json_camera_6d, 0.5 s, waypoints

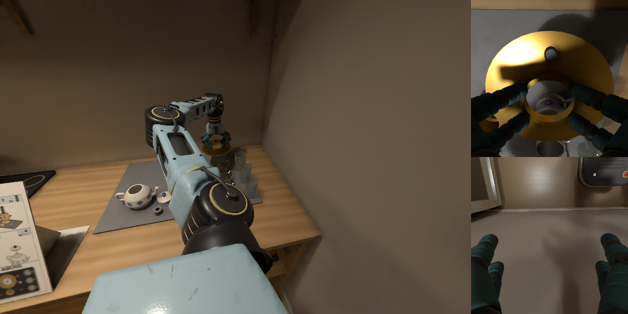R 372 495 -256, 0 81 59, -21 -57 79, 112, tips 19 -66 131, 19 66 131, -19 66 131, -19 -66 131. L -94 -52 783, 0 80 59, 98 -13 17, 41, tips 19 28 113, 19 -29 114, -19 -29 114, -19 29 114. Base. Head 78 36. Camera 1336, 0 -81 -59
{"right": {"position": [0.372, 0.495, -0.256], "rotation": [-0.979, 0.119, -0.168, -0.206, -0.573, 0.793], "gripper": 0.112, "thumb": [0.019, -0.066, 0.131], "index": [0.019, 0.066, 0.131], "middle": [-0.019, 0.066, 0.131], "ring": [-0.019, -0.066, 0.131]}, "left": {"position": [-0.094, -0.052, 0.783], "rotation": [-0.214, -0.581, 0.785, 0.977, -0.126, 0.173], "gripper": 0.041, "thumb": [0.019, 0.028, 0.113], "index": [0.019, -0.029, 0.114], "middle": [-0.019, -0.029, 0.114], "ring": [-0.019, 0.029, 0.114]}, "base": [0.000, 0.000, 0.000], "head": [1.362, 0.625]}

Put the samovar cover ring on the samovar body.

{"right": {"position": [0.372, 0.496, -0.256], "rotation": [-0.979, 0.119, -0.168, -0.206, -0.575, 0.792], "gripper": 0.112, "thumb": [0.019, -0.066, 0.131], "index": [0.019, 0.066, 0.131], "middle": [-0.019, 0.066, 0.131], "ring": [-0.019, -0.066, 0.131]}, "left": {"position": [-0.151, -0.021, 0.724], "rotation": [-0.217, -0.576, 0.788, 0.976, -0.125, 0.177], "gripper": 0.027, "thumb": [0.019, 0.021, 0.109], "index": [0.019, -0.016, 0.109], "middle": [-0.019, -0.015, 0.108], "ring": [-0.019, 0.016, 0.109]}, "base": [0.000, 0.001, -0.001], "head": [1.361, 0.625]}
